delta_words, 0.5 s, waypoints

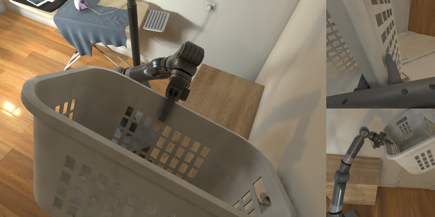R 19 605 374, -39 43 -82, 2 89 45, 25. Camera 2101, 3 83 56, 100 -3 0

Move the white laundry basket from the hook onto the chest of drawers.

R right 1 up 6 near 1 tipnear 5 tipleft 1 close 25
